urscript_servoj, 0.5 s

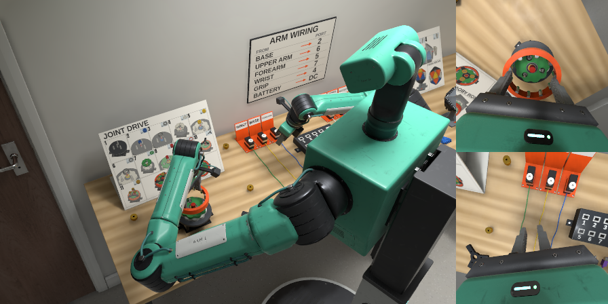R joints 38 52 -56 131 -137 91 60, 473 -223 945, 34 3 -94, 8 -100 0, 23. L joints 48 42 -58 111 -118 101 76, 522 207 935, 1 0 -100, -31 95 0, 83. Torso joints 722. Base. Camera -191 769 1996, 50 -52 -69, -72 -70 1
servoj([0.6606, 0.9133, -0.9799, 2.2846, -2.3904, 1.5842, 1.0500]) # right
rq_move(202) # right
servoj([0.8431, 0.7360, -1.0188, 1.9397, -2.0640, 1.7582, 1.3251]) # left
rq_move(62) # left
set_torso([0.722])
set_base([0.000, 0.000, 0.0000])

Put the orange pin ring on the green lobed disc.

servoj([0.8262, 0.7394, -1.0175, 1.9461, -2.0755, 1.7456, 1.3457]) # left
rq_move(0) # left
set_base([0.000, 0.000, -0.0005])
